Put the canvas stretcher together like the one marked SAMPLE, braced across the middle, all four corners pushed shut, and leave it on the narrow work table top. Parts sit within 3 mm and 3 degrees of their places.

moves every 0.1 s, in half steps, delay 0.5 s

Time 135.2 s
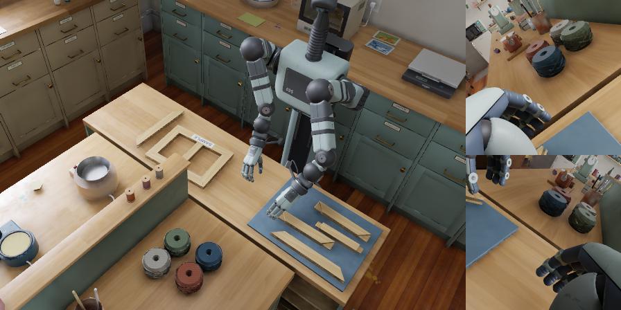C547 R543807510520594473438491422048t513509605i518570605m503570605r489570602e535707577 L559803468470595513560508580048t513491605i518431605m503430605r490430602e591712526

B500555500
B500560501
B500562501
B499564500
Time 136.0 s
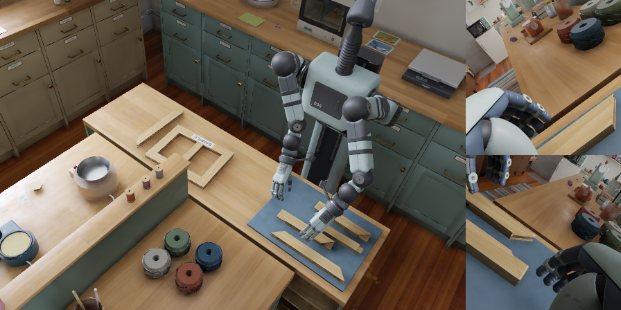C547 R573807487520594474438491422048t513509605i518570605m503570605r489570602e561707557 L588803445470595513560508580048t513491605i518431605m503430605r490430602e617712505

B500552501
B500546501
B500540500
B500532500
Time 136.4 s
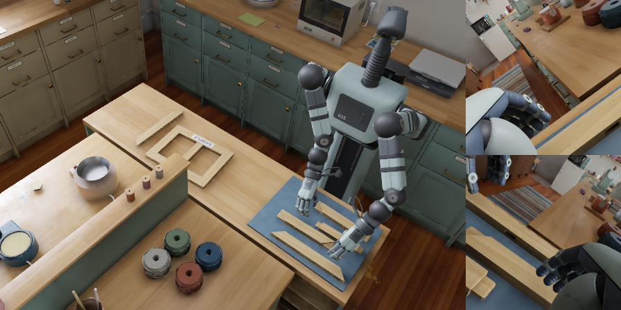C547 R595807470520594474438491422048t513509605i518570605m503570605r489570602e583707540 L610803428470595513560508580048t513491605i518431605m503430605r490430602e639712488

B500523500
B500515500
hold
hold
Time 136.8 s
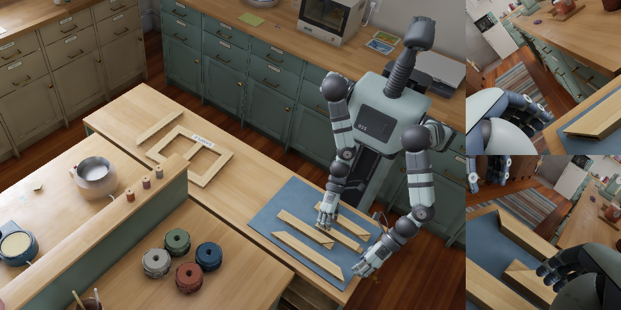C547 R612808456520595474438491422048t513509605i518570605m503570605r489570602e600707526 L627804414470595513560508580048t513491605i518431605m503430605r490430602e656712474

hold
R503506503t500504500i500497500m500496500r500496500 B500501500
R507516502t500505500i500498500m500499500r500495500e487522490
R508530501t501516498i499492499m500496499e474536485
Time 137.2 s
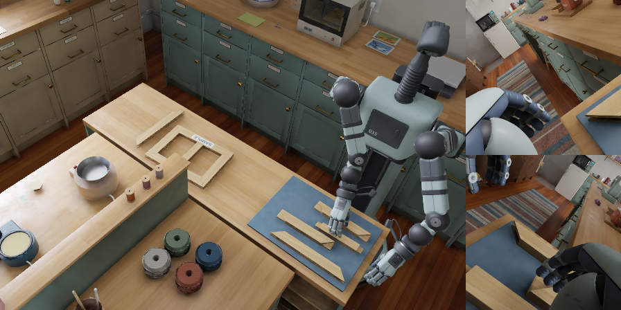C547 R619808451520595474438491422048t513509605i518570605m503570605r489570602e608707519 L634804409470595513560508580048t513491605i518431605m503430605r490430602e665712468

R506540500t500502500i500498500m500498500r500499500e480542480
R503542503t500506500i500496500m500497500r500499500
R500536503t499494501i500501501
R500520503m500499500
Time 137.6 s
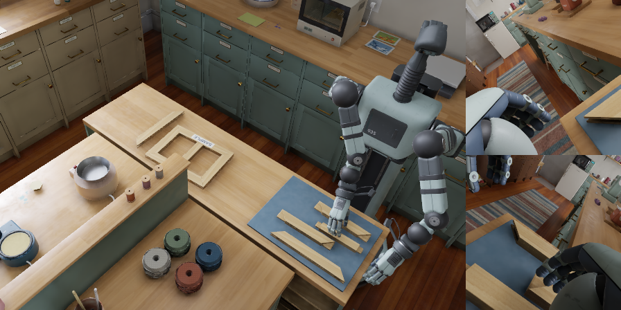C547 R618808451520594474438491422045t513511605i518569605m503568605r489569602e609707519 L634803409470595513560508580048t513491605i518431605m503430605r490430602e665712468

R501510504i500501500e485518497
R501508504502500499500
hold
hold
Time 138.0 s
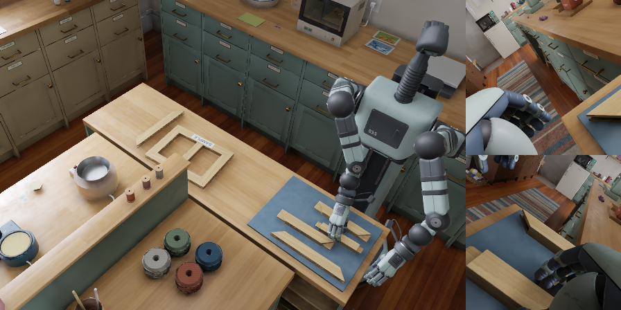C547 R620817451520594474438491422034t513518604i518564605m503565605r489566602e606715515 L634804409470595513560508580048t513491605i518431605m503430605r490430602e665712467

hold
R500502503t500503500i500498500r500499500
R500498503t500506500i500495500m500496501r500495500
R500496503i500495500
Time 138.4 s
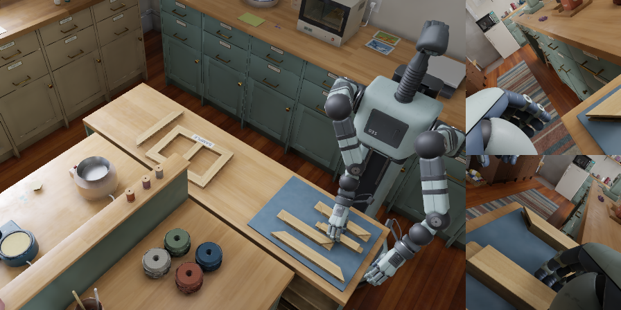C547 R620818451519594473438490422039t512514605i518565605m504565605r489565602e604718514 L635803409470595513560508580048t513491605i518431605m503430605r490430602e665712467

Ri500495500m500495500r500495500
R503494503t501505499m500499500r500496500
R503486503t501515496i500492498m500497498r500498500 L500498506
R498470504t501518495i500492498r500498500 L491498508
R492456509t500514496i500493498m500498499 L476500515e500496506
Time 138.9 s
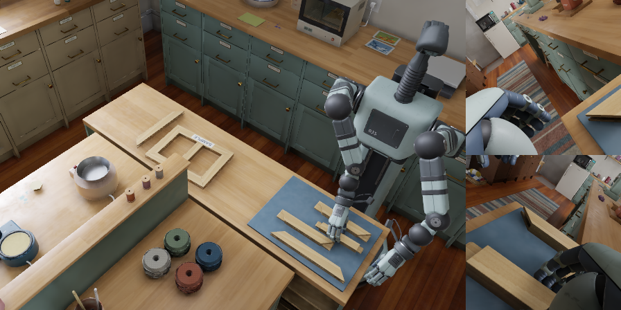C547 R619818451519594474438491422034t512517605i518562605m504564605r489562602e604717514 L634804409470595513560508580048t513491605i518431605m503430605r490430602e665712467

R476452521t500512497i500492498m500497499r500497499 L449500530e501488510
R456456535 L427502544e500482516
R431470551t500513497i499491498 L407504554500498500500e499484514
R413484564t500516496i499490498m500496499 L396506557e501492507
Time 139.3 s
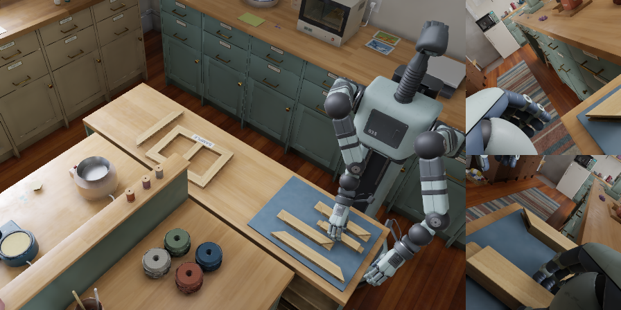C547 R620816451520594474438492422028t513520604i518560605m504561605r489560602e604716515 L634804409470595513560508580048t513491605i518431605m503430605r490430602e665712467

R402492570t500517496i499489498 L393504560498498501500e502502499
R402494570500502500500t500514497i500491499m500497500 L395504559e492512499
R405492571t500511498i500493499m500498500r501498500 L403504556e482522500
R406492572t499510498i500494499 L415504552e477528501
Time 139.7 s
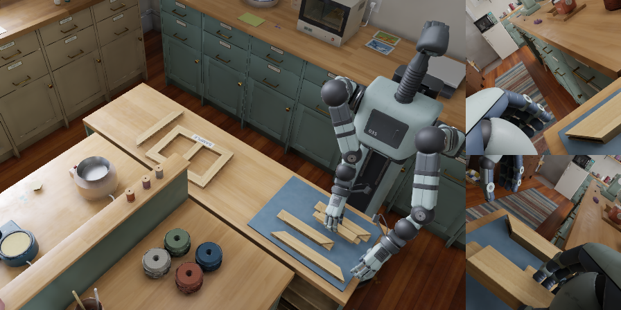C547 R613807456520594474438492422028t513520604i518560605m504561605r489560602e600709522 L623805415470595513560508580048t513491605i518431605m503430605r490430602e665709470

R405492571t499508498i500495499m500499500 L439504536500498500500e482526497
R407492569500500500500t499507499i500496499 L463502521e487520498
R413492564t499505499r500498499 L485500510e493512498
R422494559i500497499 Le496508498
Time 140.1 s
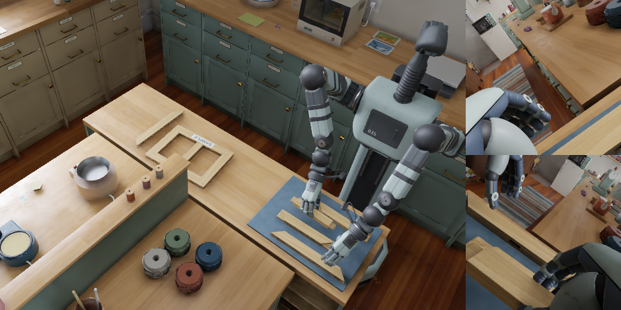C547 R592806470520594474437492423028t513520605i517560606m504560605r489559602e584705537 L600806427470595513559508580048t513491605i518431605m503430605r490430602e665709471

R441494542m500499500
R465496527t500507499r500499500
R485498513t500506499
Rt500507499i500496500
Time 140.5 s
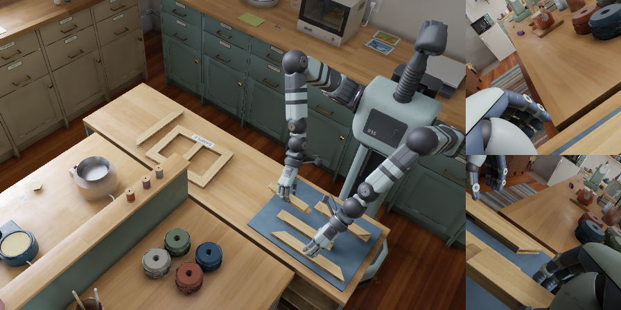C547 R572804485520594474437492423029t512519605i517560606m504561605r490560602e571706559 L587807434470595512559508581048t513491605i518431605m503430605r490430602e661713472

hold
hold
Rt500506499
Rt500505499i500497499
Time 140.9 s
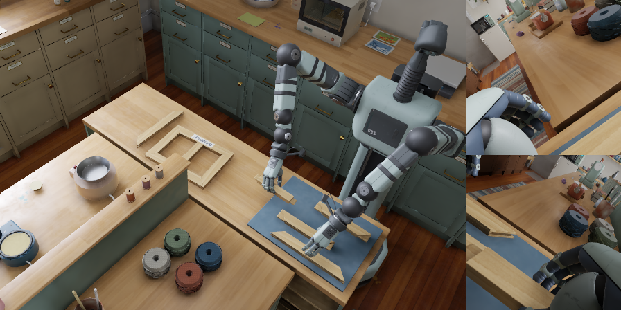C547 R560804493520594474437492423029t512519605i517560605m504561605r490560602e567709573 L587807434470595512559508581048t513491605i518431605m503430605r490430602e661713472

Rm500500499
R504496499t500504499i500498499r500499500
hold
Rt500507499i500496499m500499500
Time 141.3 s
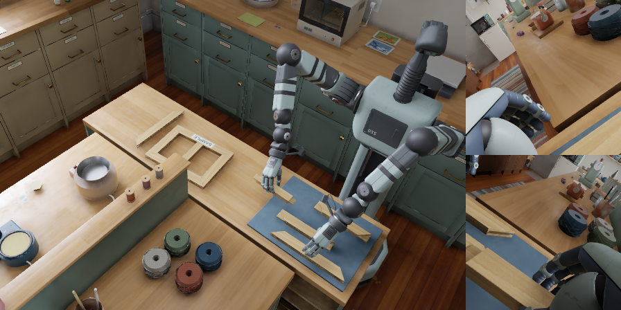C547 R560804493520595474437492423029t512519605i517560606m504561605r489560602e567709574 L587807434470595512559508581048t513491605i518431605m503430605r490430602e661713472

Rt500510498i500494499m500498500r500498499
Rt501512497i500493499
L504504502
L507512502
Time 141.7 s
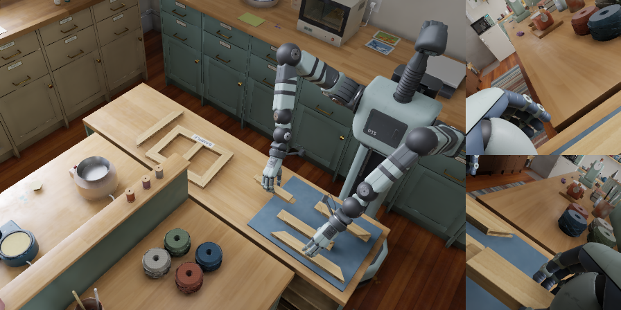C547 R560804493520595474437492423029t512519605i517560605m504561605r489560602e567709574 L587807434470595512559508581048t513491605i518431605m503430605r490430602e661713472

Rt500509498 L510528502501502502500
Ri500494499 L510544502
L510552502500502503500
Rt500508499r500499500 L507548502
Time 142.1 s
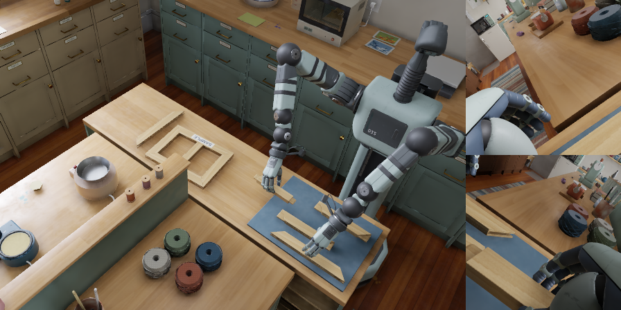C547 R560804493520595474437492423028t512520604i518560605m504561605r489560602e567709574 L587807434470595512559508581048t513491605i518431605m503430605r490430602e661713472

L506534500
L503518500
Rm500497499 L503506500
Rt499505499i500499500m500498500 L504502502
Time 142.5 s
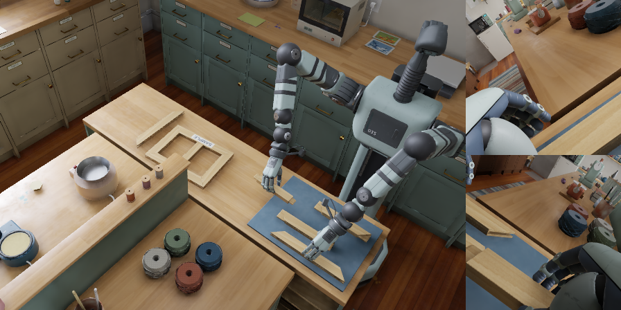C547 R560804493520595474437492423028t512520604i518560605m504561605r489560602e567709574 L589814435470594513559508580048t513491605i518431605m503430605r490430602e660716470

Rt499504499
hold
Rt499503500i500500499
Rt500502500i500501500r500499500 Lt499497500i500503500m500504500r500503500
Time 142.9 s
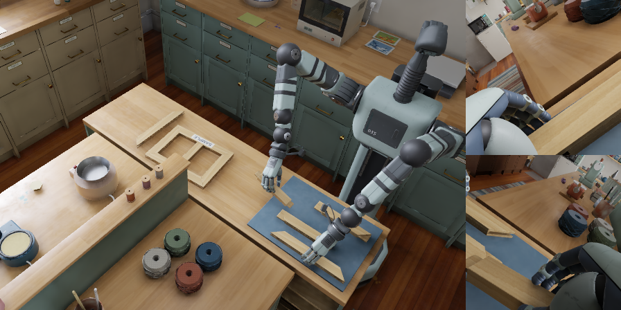C547 R560804493520595474437492423026t513521605i518557605m503562605r489560602e567709574 L589821434469594513560509580048t513492605i518431605m503430605r490430602e659722468

Lt499495500i500505500m500505500r500505500
Rt500502499 Lm500505500r500505500
Li500505500m500505500r500505500
Lt500496500i500505500m500504500r500505500
Lt500495500
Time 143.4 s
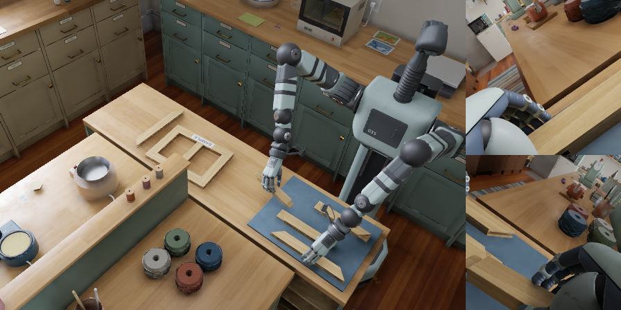C547 R560804493520595474437492423026t512520605i518557605m503562606r489560602e567709574 L589821435469594513560509580047t513491605i518431605m503430605r490430602e659722468

Rt500505499i500498500m500497499 Li500502500m500502500
Lt499500500
Lt500489498i500507498m500503499r500504500
Lt501479495i500513497m500506498r500506500
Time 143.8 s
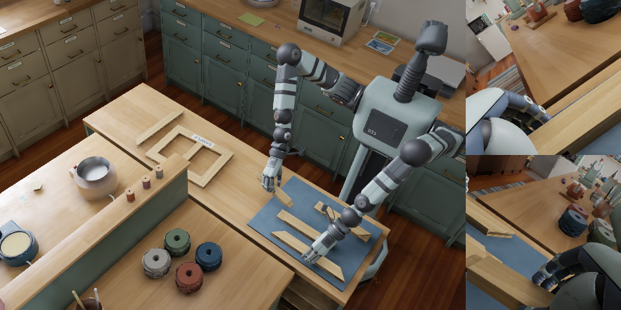C547 R560804493520595474437492423027t513520605i518558605m503561606r489560602e567709574 L589821435469594513560509580040t513488605i518436606m504436605r490435602e659722468

L503498500t501474493i500514496m500507498
Rm500498499 L503492500t501481496i499511498m500505499r500504499
L501476502t500488498i499507499m500503500
Rt499503500 L501452502500500500500t499493499i500504499m500501499r500503499
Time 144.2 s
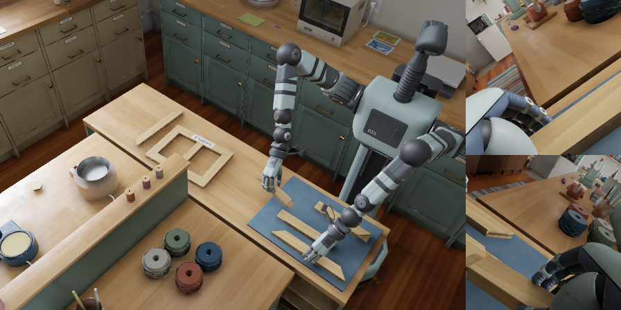C547 R560804493520595474437492423026t513520604i518557605m503561606r489560602e567709574 L589821435469594513560509580036t513487605i518439606m504439605r490438602e659722468

L511438501500504500500t499495499i500503499m500500499r500502499
Rt499504500 L526438496500512500500t499496499r500501500
L545450491500522500500t499494499m500501500
Rt500503499i500501500 L566472485500536500500t499489498i500506499m500502500
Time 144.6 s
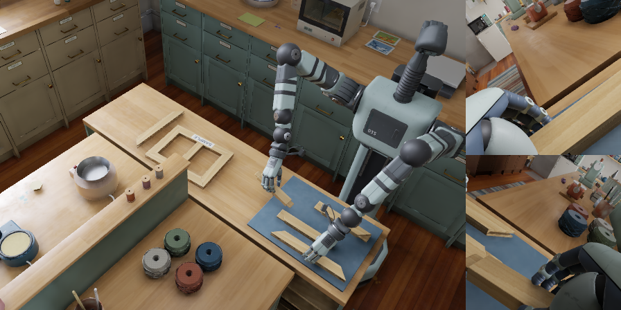C547 R560804493520595474437492423026t513520604i518557605m503561605r489560602e567709574 L589821435469594513560509580032t514485604i518440605m503440605r489440603e659722468

R509500495t500502499 L582488482500544500500t500483497i500509499m500504500r501503499
R516500489m500499500 L588494480500548500500t500481496i500510498m500504499
R536502474 L589496481499550498500i500511498m500505499
R560502454t500504500i500499500m501498500 L591496483499552498500t500484497i500509498r500503499
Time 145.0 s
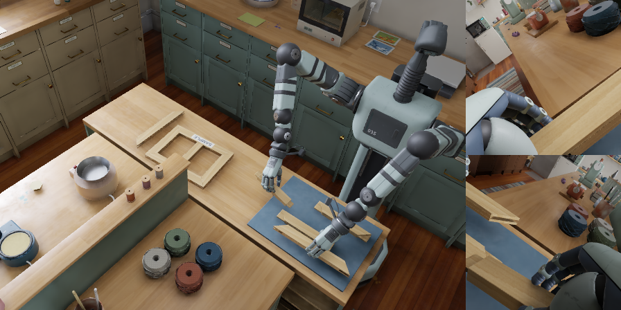C547 R560804493520594474437492423026t512520605i518557605m503561605r489560602e567709574 L591810435470594514563509577034t514486604i517440605m503439604r489441602e663713469

R583506437500502500500t500505499m501497499 L591496483500552500500t500486498i500508498m500504499r500502499
R597508425 L589496481500550500500t500488498i500507498m500503499
R602508423 L589498481500550500500t500490499i500506499m500502500
R602508423t500503500m500498500 L589496484499550498500t500491499i500505499r500501500
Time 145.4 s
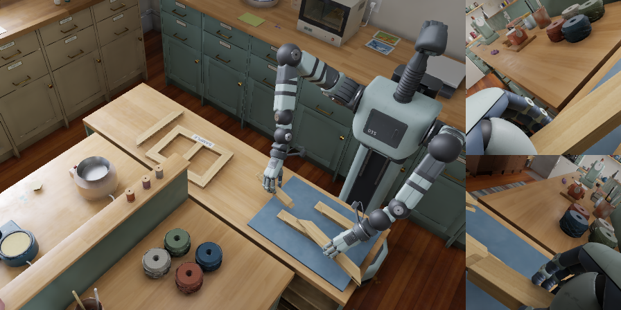C547 R562804491520595474437492423027t512520604i518558605m503561605r489560602e568708570 L609806431476594523585509552032t513485604i517440605m503440605r490440602e679710458

R601508421 L589496484499550498500
R600506423 L586494487499550498500t500492499i500505499
R598506424 L586496487500548497500i500504499m500501499
R598508427t499502499e574528423 L586496487500550497500t500493499
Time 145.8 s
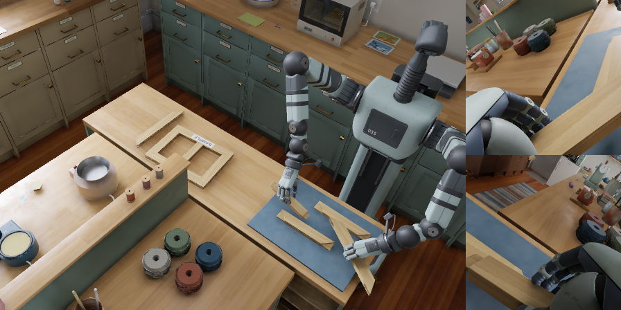C547 R577805479520594474436492423026t513521604i518557605m504561605r489560602e573706554 L625805428485594529597509522033t513486604i518441605m503440605r490440602e688712451

R586506434498502501500i500501500e564530437 L585496488502550499500
R563504451e552526456 L580496489500546500500t500492499m500502500
R539502472t500502500 L566494494499538498500t500489498i499506499m500503500
R516498491 L546494498499526498500t501487498i499507499
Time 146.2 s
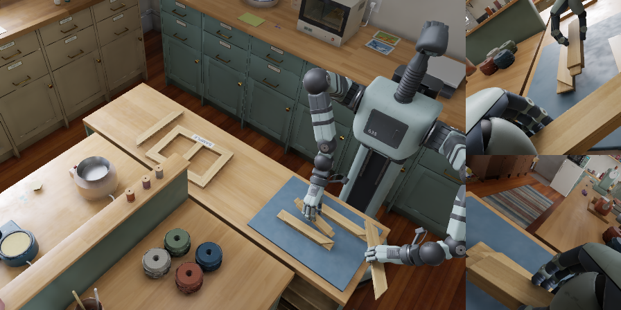C547 R599807462520595474436492423026t513520605i518557605m504561606r489560602e589707531 L644804424496595532598509485033t513486604i518440605m503440605r490440602e697718445

Rt500503500i500499500 L524494503499514498500e520516493
R497498503 L510498505502506499500t500489499i500507499e514508498
Lt500490499i500506499e507506499
L500498506500500500500t500492499i500505499m501502499
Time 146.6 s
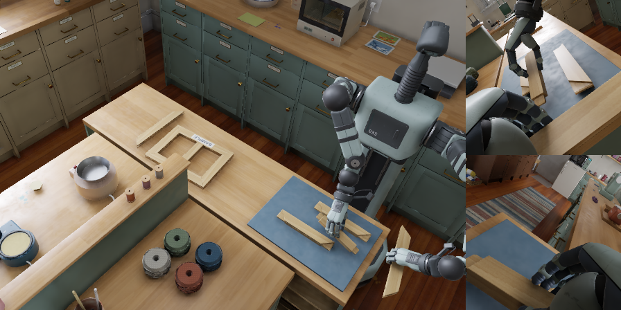C547 R618809447519595473436491424027t512520604i518558605m504561606r489560602e604712517 L664804420508595531585510449033t513486604i518440605m503440605r490440602e708730439

Ri500501500 Lt500494499i500504499
Rt500502500 L498498504t500495499i500503499m500501499r500501500
R500498506 Lt500496500m500501500
Lt500493499i500504499
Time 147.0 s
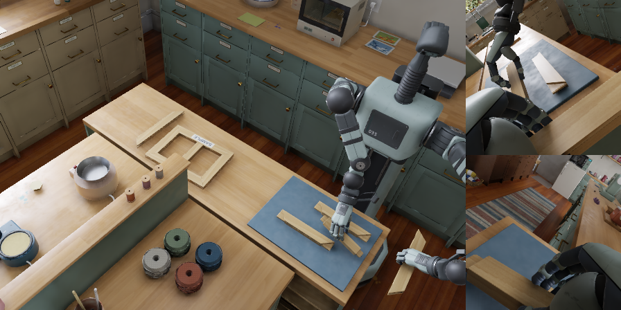C547 R619809446519594473436491424027t512520605i518557605m504561606r489560602e605713517 L669803419512595530580509441033t513485604i517440606m503440605r489440602e710731439

Rt500502499 Lt500488498i500506499m500503500r500502500 B500499500
Lt500486498i500507499m500503499 B500496500
Lt500488498r500502499 B500491500
Lt500489498r500503499 B500486500
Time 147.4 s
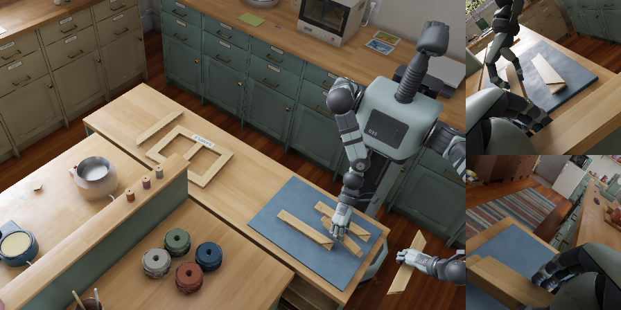C547 R619809446519594473436491424027t512520605i518558605m504561606r489560602e605713517 L669803419512594530580509441034t513486605i517440605m504440605r490440602e710731439

Rt500503500 Lt500491499i500506499r500502499 B500481500
Rt500504499i500499499m500498499 Lt500492499i500505499m500502500r500501500 B500476500
Rt500505499 B499472500
Rt500504499i500499500 Lt500492499i500504499m500501500 B499467500
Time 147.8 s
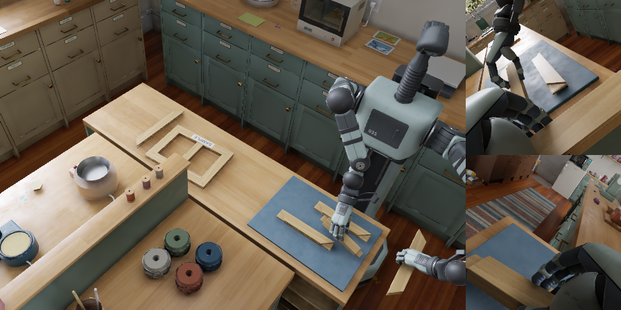C547 R619809446519595473436491424027t513519605i518558605m504561606r489560602e604713517 L669803419512594531580509441033t513486604i517440605m503440605r489440602e710731439

Rt500505499i500499500m500497499 Lt500493499 B499463500
Rt500506499i500498500 Lt500494499 B500459500
Rm500496499r500499500 B500455499
Lt500493499 B499451499
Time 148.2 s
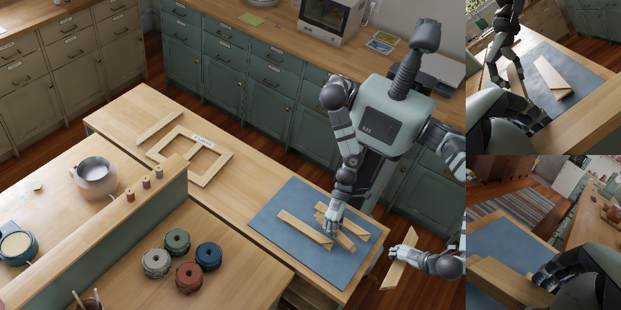C547 R613809451519594473436491424027t513520605i518558605m504561606r489560602e598712522 L663803424512594531580509441033t513486605i517440605m503440605r489440602e704731444

Rt499505499 Lt500490499i500505499m500502499 B499448500
Rm500497499 Lt500489499 B499444500
Li500506499 B499441500
Lr500502499 B499439500
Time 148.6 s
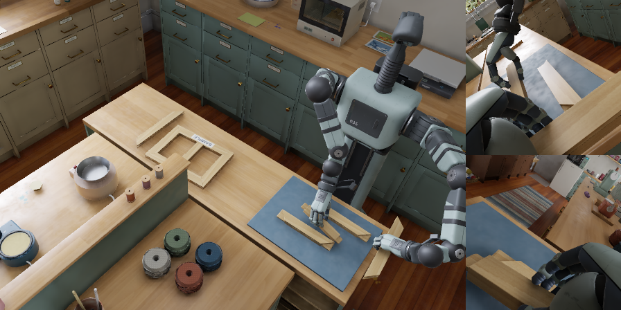C547 R601809461519594473436491424026t513521604i518557605m503561605r489560602e586712532 L651803434512594530580509441034t513486604i517440605m503440605r489440602e692731454

Rt500504500 Lt500491498 B499435500
Lt500492499i500505499 B499433500
Ri500499500 Lr500501500 B499430499
Rt499504499m500498500 B500429499
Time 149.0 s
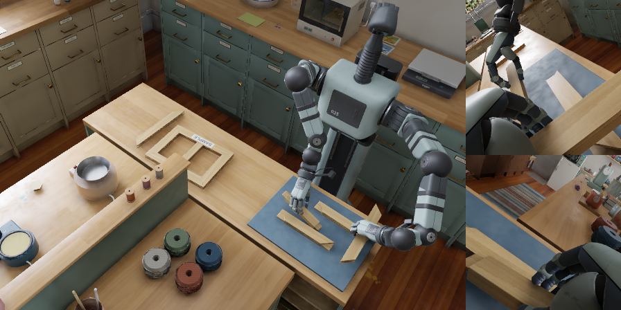C547 R584809475519594473436491424026t513521604i518557605m503561605r489560602e569712546 L634803448512594531580509441033t513486605i517440605m503440605r489440602e675731467

Rt499503499i499500500 Lt500491499 B499427500
B499426500
Ri500501500 B499424500
Rt500502499m500498499 B499424500
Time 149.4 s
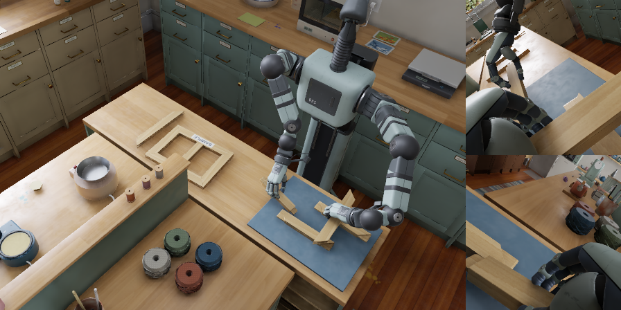C547 R562809492519594473436491424026t513520605i518557605m503561605r489560602e548712563 L612803465512594531580509441033t513486604i518440605m503440605r489440602e653731485

B499424500
Rt500502500 B499423499
Rt500505500i500498500 B499424499
Rt500508499i500497499m501497499 B499423500
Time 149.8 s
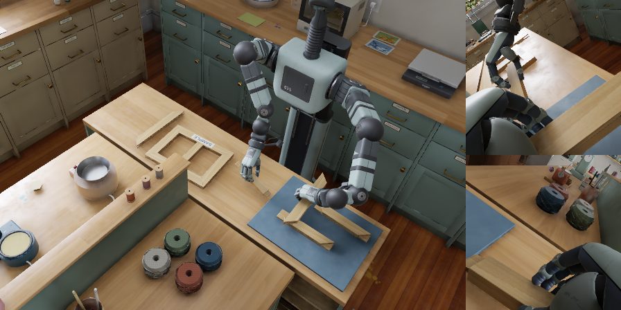C547 R538809512519594473436491424026t512520605i517557605m503561606r489560602e524713583 L588803485512594531580509440033t513486605i518440605m503440605r489440602e629731504

Rt500506499i500498500 B499424500
Rt500505499m500498500 B499425500
B499427500
Rt500504499i500499500 B499429500
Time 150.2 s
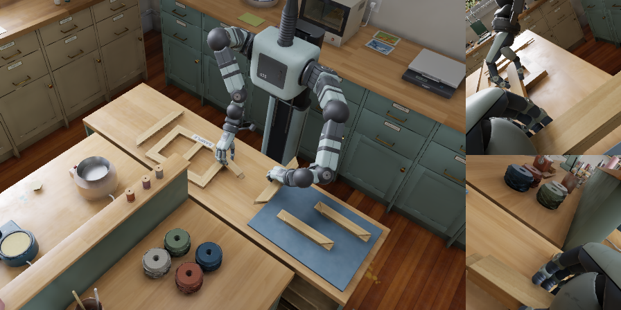C547 R513809533519594473436491424027t512520604i518558605m503561605r489560602e499713603 L562803506512595530580509440033t513486605i518440605m503440605r489440602e604731525

Rt499503499 B499430500
Ri500500499 B499433500
Rt499502500 B499435499
Rt500502500i500501500 B499438499
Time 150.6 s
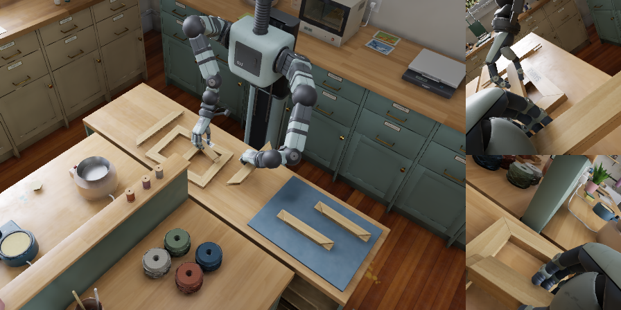C547 R487809553519594473436491424026t513521605i518557605m504561605r489560602e473713624 L537803526512594530580509440033t513486605i518440605m503440605r489440602e579731546

B499441500
Rt500504499i500500501 B500444500
Rt500503499i500499500 B500447500
L501498504 B499451500
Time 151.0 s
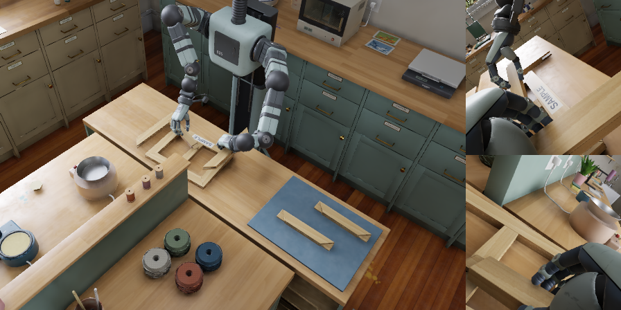C547 R464809572519594473436491424026t512520604i518557605m503561606r489560602e451713643 L514803545512594530580509440033t513486605i518440605m503440605r489440602e556731564

B499456500
Rt500502500i500501500 B499459500
Rt500503500 B500463500
Ri499500500 B500467500
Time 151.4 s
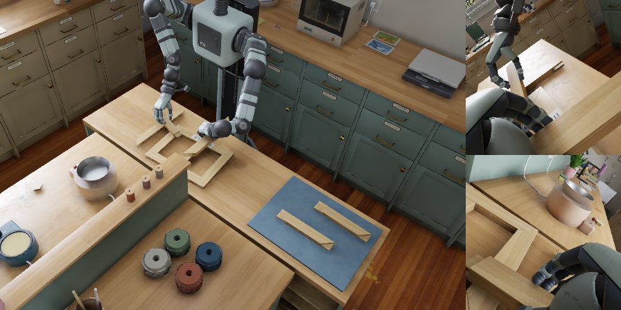C547 R442809590519594473436491424027t513520605i518558605m503561606r489560602e426713663 L492803563512595530580509440033t513486605i518440605m503440605r489440602e531731584

B500472500
B499476500
Ri501500500 B499481500
Rt499502499 B500486500
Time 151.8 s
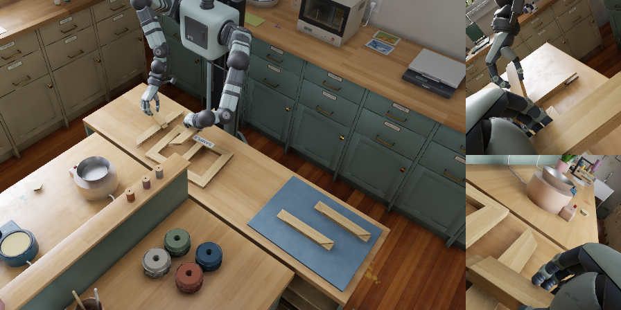C547 R429809601519594473436491424027t513520604i518557605m503561606r489560602e416713672 L479803574512595530580509440033t513486605i518440605m503440605r489440602e521731593

B500491500
Ri500501500
hold
Rt500504500i500499500
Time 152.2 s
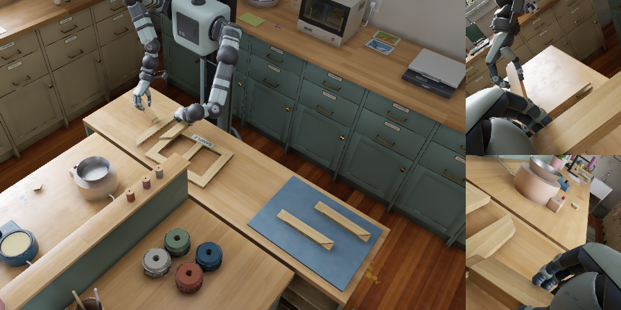C547 R419809609519594473436491424026t513520605i517557605m503561606r489560602e406713679 L469803582512594530580509440033t513486605i518440605m503440605r489440602e511731601

Rt500506499m501497499
hold
Rt500505499
Rt500504499m500498499
